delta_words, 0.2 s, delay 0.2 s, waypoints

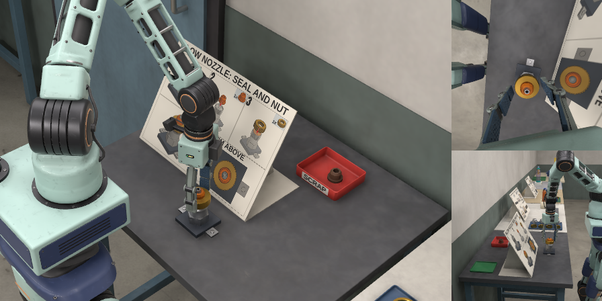R -32 1215 1280, 0 100 0, 36 0 93, 70. Base. Camera 2111, 2 65 76, 100 -3 0

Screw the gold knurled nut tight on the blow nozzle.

R right 0 ccw 45 B500500500
